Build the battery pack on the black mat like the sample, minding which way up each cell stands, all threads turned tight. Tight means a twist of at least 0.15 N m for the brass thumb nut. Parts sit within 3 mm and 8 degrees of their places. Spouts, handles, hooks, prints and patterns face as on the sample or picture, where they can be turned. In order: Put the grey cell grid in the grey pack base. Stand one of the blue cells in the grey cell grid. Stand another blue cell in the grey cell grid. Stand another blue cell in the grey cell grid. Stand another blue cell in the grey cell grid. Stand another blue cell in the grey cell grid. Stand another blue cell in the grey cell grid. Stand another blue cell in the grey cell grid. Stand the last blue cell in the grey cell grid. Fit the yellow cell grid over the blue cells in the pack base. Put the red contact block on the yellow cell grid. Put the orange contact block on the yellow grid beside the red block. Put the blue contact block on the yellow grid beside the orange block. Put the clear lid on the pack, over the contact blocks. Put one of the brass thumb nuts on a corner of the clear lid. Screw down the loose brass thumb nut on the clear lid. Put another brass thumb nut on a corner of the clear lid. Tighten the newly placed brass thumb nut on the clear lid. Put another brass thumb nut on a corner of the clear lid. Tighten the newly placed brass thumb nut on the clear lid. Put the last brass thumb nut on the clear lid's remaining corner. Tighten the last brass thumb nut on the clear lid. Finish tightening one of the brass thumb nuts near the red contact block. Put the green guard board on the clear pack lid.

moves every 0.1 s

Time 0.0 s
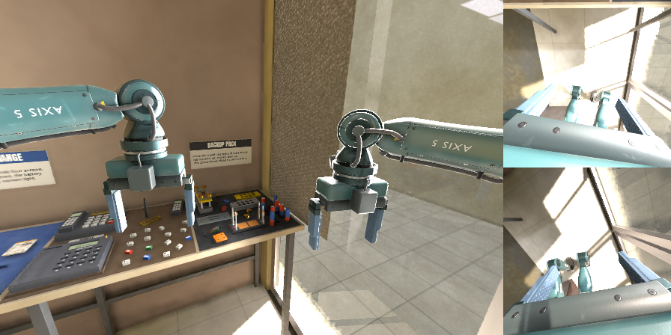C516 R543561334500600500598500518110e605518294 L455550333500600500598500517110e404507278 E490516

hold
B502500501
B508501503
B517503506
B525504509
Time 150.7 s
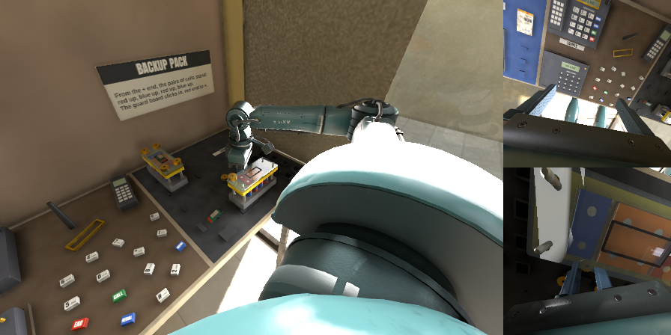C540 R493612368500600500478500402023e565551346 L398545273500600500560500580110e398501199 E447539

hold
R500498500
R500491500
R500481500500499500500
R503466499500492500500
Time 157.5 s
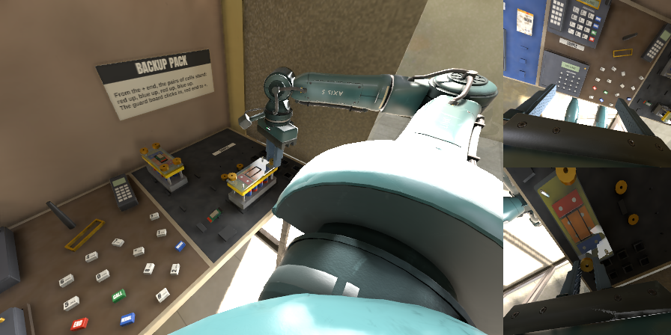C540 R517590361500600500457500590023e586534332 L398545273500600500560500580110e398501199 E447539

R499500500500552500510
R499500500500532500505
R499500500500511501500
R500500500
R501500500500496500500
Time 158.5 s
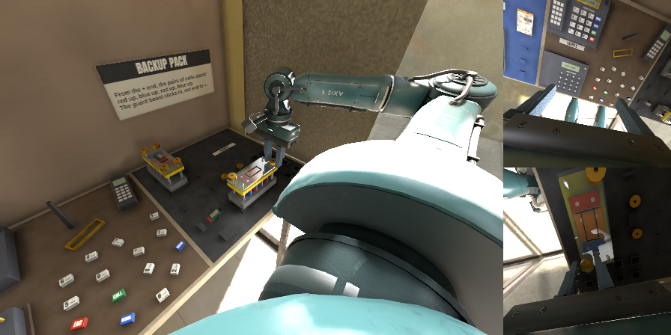C539 R515588360500600500427500568028e584532330 L396542273500600500561500579110e396499199 E447539

R500500500500445500500
R500500500500445499500
R500500500500444499500
R500500500500444500500
R500500500500445500500e501504500
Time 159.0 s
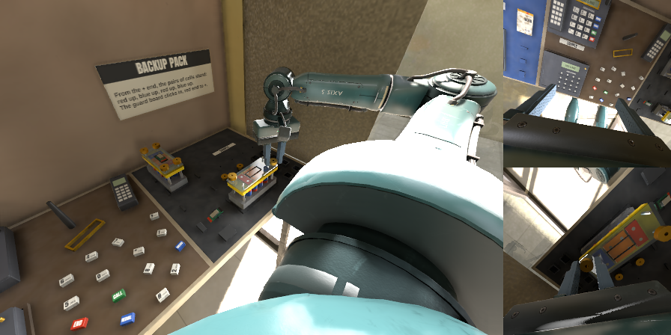C539 R515588360500600500405500470028e584531330 L396542273500600500561500579110e396499199 E447539

R500500500500445500500
R500500500500445500500
R500500500500445500500
R500500500500445500500
R500500500500445500500
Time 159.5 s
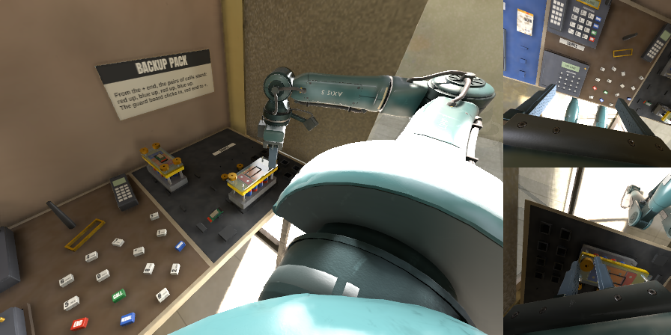C540 R516590361500600500490500400028e586535332 L398545273500600500560500580110e399501199 E447539

R500500500500445500500
R500500500500445500500
R500500500500444500500e501503500
R500500500500444500500
R500500500500445500500
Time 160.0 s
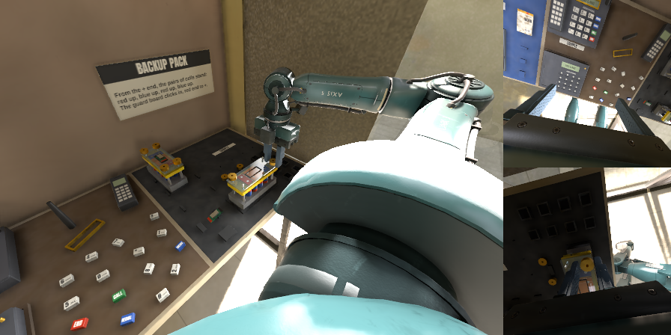C540 R516591361500600500582500443028e586536332 L398545273500600500560500580110e398501199 E447539

R500500500500445500500
R500500500501445500500
R500500500501445500500
R500500500500445499500
R500500500500445499500e500504501
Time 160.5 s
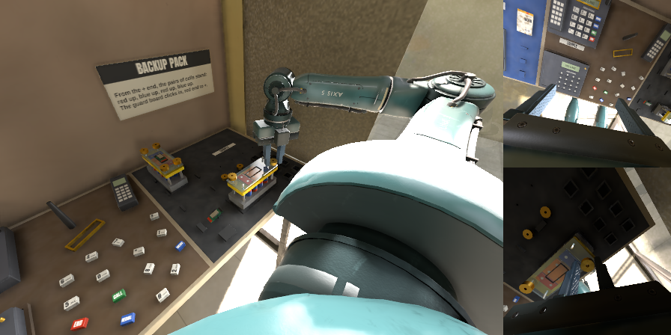C540 R516591361500600500590500543028e586535332 L398545273500600500560500580110e398501199 E447539

R500500500500448500484
R500500500500468500500
R500500500500489500500
hold
hold
hold
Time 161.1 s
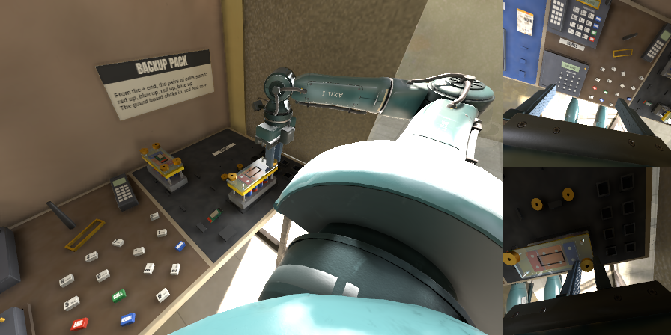C540 R517591361500600500567500574022e586536332 L398545273500600500560500580110e398501199 E447539

R500500500500524500500
R500500500500547500500
R500500500500554500500
R500500500500555501500
R500500500500555501500
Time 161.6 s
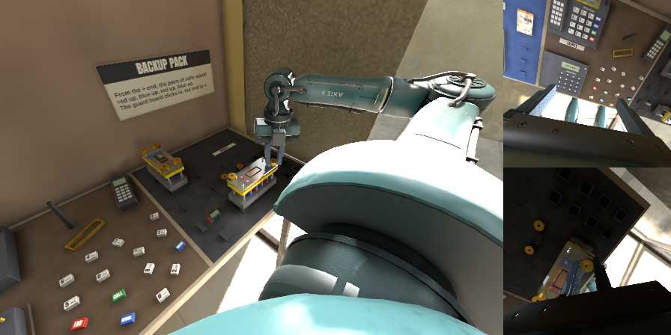C540 R517591361500600501600500507022e586535332 L398545273500600500560500580110e398501199 E447539

R499500500499555501500
R499500500499555501500e499503501
R499500500500556501500
R500500500500556500500
R500500500500555500500
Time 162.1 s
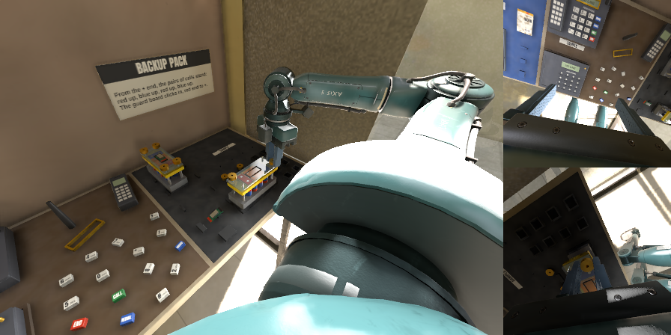C540 R517590361500600500545500411022e586535332 L398545273500600500560500580110e398501199 E447539

R500500500500555501500
R499500500500555501500
R499500500500555500500
R500500500500556500500e501504500
R500500500500555500500
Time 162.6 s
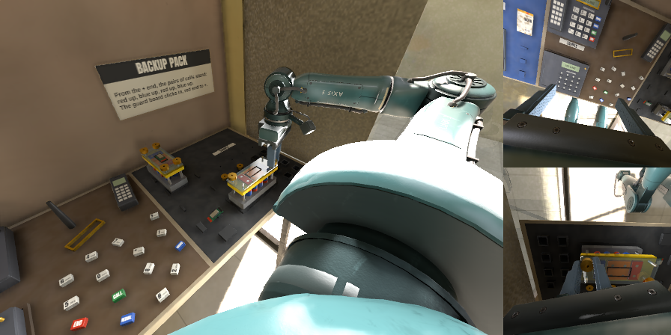C540 R517590361500600500445500417022e586535332 L398545273500600500560500580110e399501199 E447539

R500500500500555500500
R499500500500556500500
R499500500500555500500
R500500500500555500500
R500500500500556500500
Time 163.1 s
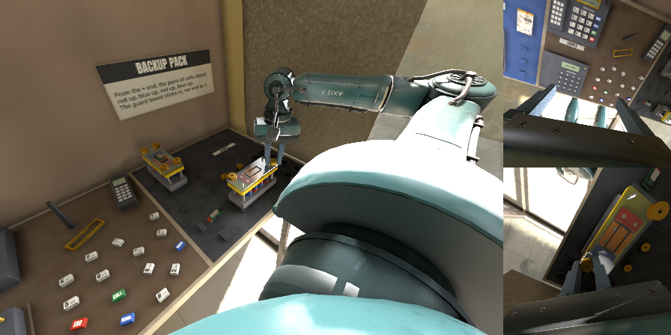C540 R517590361500600500400500507022e586534332 L398545273500600500560500580110e398501199 E447539

R500500500500555500500
R500500500500555501500
R500500500500555501500e500503500
R499500500500556500500
R499500500500556500500
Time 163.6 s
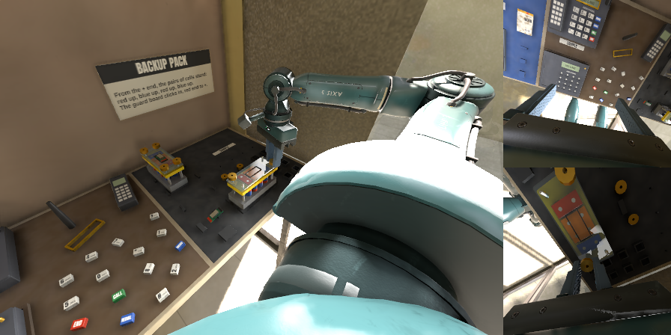C540 R517591361501600500458500591022e586535332 L398545273500600500560500580110e398501199 E447539

R500500500500551501510
R500500500500532501505
hold
hold
R500500500500496500500
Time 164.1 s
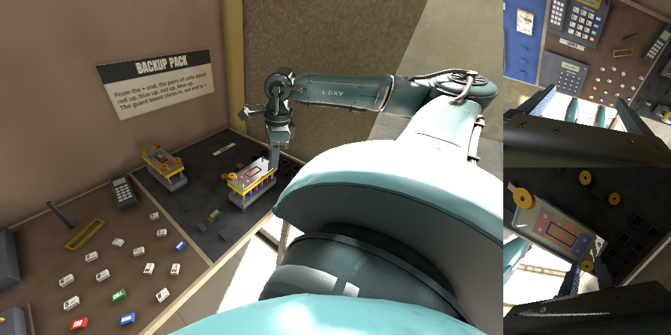C540 R517591361500600500494500600027e586534332 L398545273500600500560500580110e399501199 E447539

R500500500500477500500
R500500500500456500500
R500500500500446499500
R500500500501444499500
R500501500500445500500
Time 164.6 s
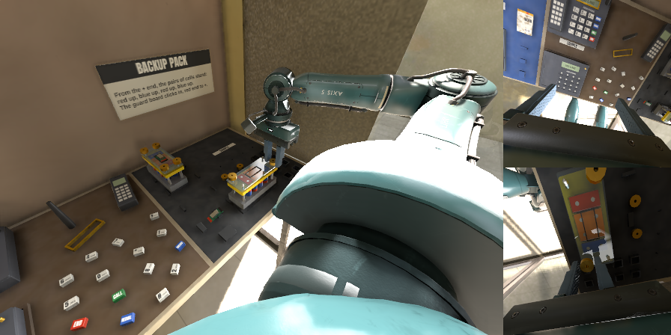C539 R515588360500600500427500568027e584531330 L396542273500600500561500579110e396499199 E447539

R500500500500445500500
R500500500500445500500e501504500
R500500500500445500500
R500500500500445500500
R500500500500445500500
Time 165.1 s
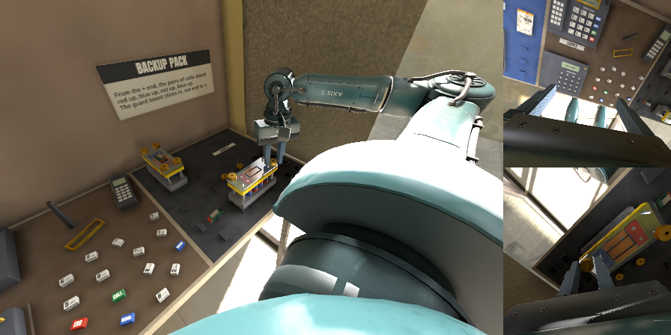C540 R516591361500600500408500460027e586535332 L398545273500600500560500580110e398501199 E447539

R500500500500444500500
R500500500501444500500
R500500500501445500500
R500500500500445500500
R500500500500445500500e499504501
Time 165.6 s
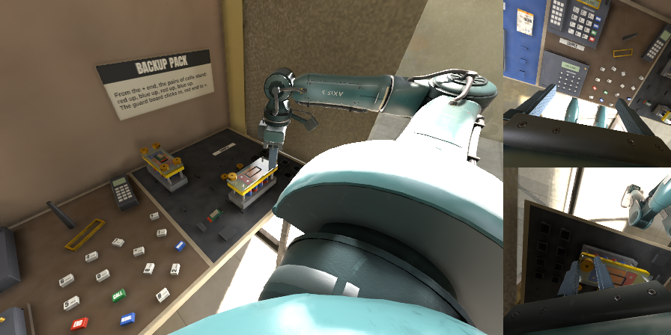C540 R517591361500600500490500401027e586534332 L398545273500600500560500580110e399501199 E447539

R500500500500445500500
R500500500500445500500
R500500500500445499500
R500500500500444499500
R500500500500444500500
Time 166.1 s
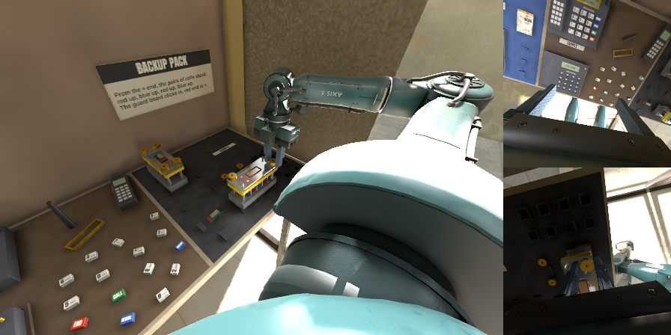C540 R516591361500600500582500443027e586535332 L398545273500600500560500580110e399501199 E447539

R500500500500445500500
R500500500500445500500
R500500500500445500500e501504500
R500500500500445500500
R500500500500445500500
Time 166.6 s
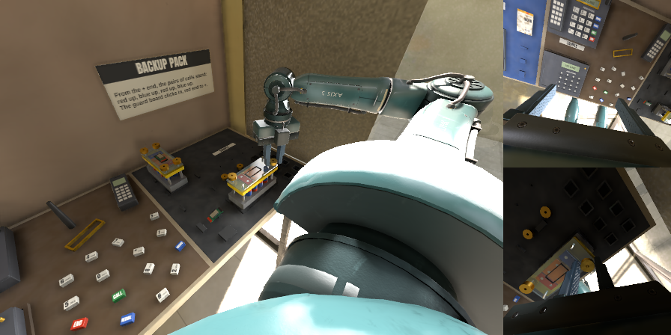C540 R516591361500600500590500543027e586536332 L398545273500600500560500580110e398501199 E447539

R500500500500449500485
R500500500501468500500
hold
hold
hold
hold
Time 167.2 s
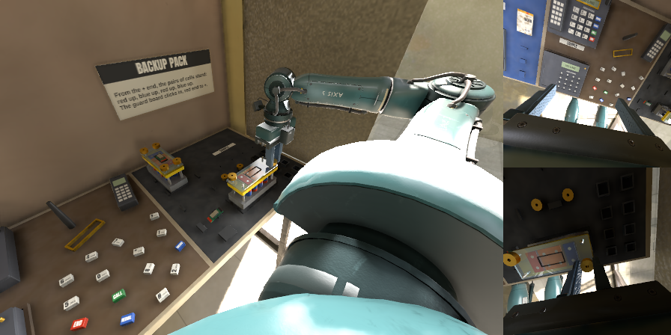C540 R516591361500600500567500574021e586536332 L398545273500600500560500580110e398501199 E447539

R500500500500523500500
R500500500500547500500
R500500500500555500500
R500500500499555500500
R500500500499555500500
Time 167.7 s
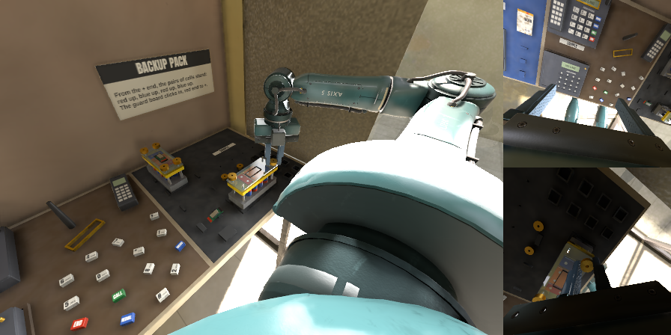C540 R517591361500600500600500495021e586535332 L398545273500600500560500580110e398501199 E447539

R500500500500555500500e501502500
R500500499500555501500
R499500500500555501500
R499500500500555501500
R499500500500555501500
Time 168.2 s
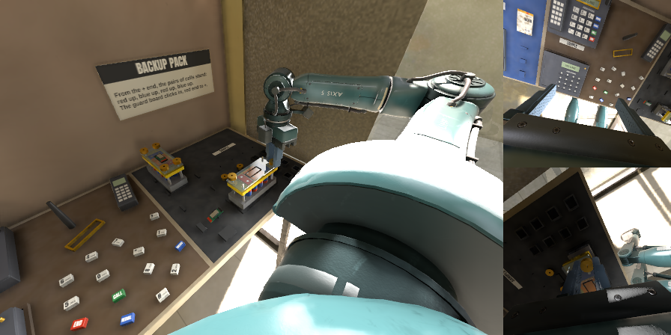C540 R517591361501600500546500411021e586535332 L398545273500600500560500580110e398501199 E447539

R499500500500555501500
R499500500500556501500e500502500
R499500500500556501500
R499500500500555501500
R499500500500555501500
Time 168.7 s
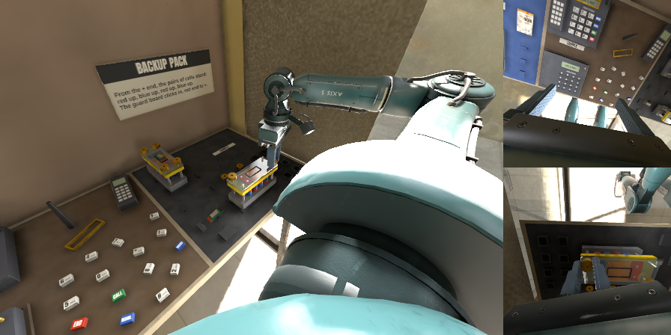C540 R517591361500600500454500411021e586535332 L398545273500600500560500580110e398501199 E447539

R499500500500555501500
R499500500501555500500
R499500500500555500500e501502500
R500500500500555501500
R500500500500555501500
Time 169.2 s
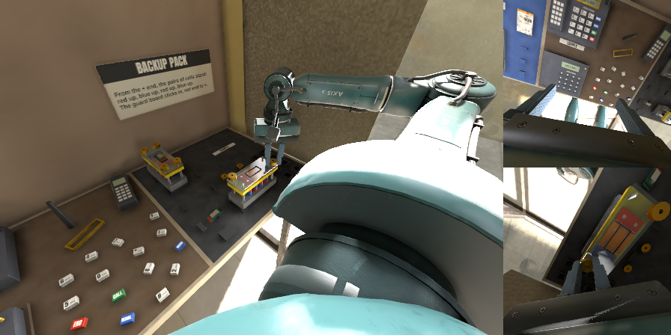C540 R517591361500600500400500507021e586535332 L398545273500600500560500580110e399501199 E447539

R500500500500556500500
R500500500500556500500
R500500500500555501500
R500500500500555501500e500503500
R500500500500555500500
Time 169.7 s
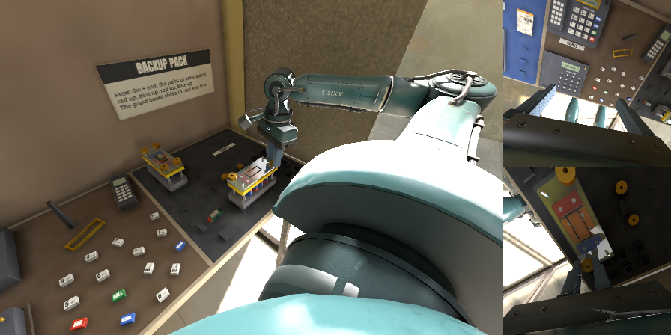C539 R515588360500600500458500591021e584532330 L396542273500600500561500579110e396499199 E447539

R500500500500551500510
R500500500500532500506
R500500500500511500500
hold
R500500500500496500500
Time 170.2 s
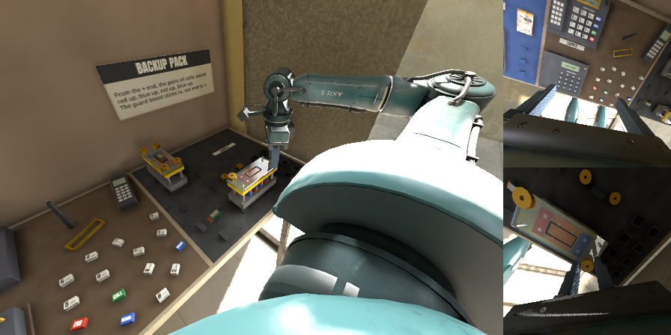C540 R516591361500600500494500600027e586535332 L398545273500600500560500580110e398501199 E447539

R500500500500476500500
R500500500500456500500
R500500500501447500500
R500500500501445500500
R500500500500444500500
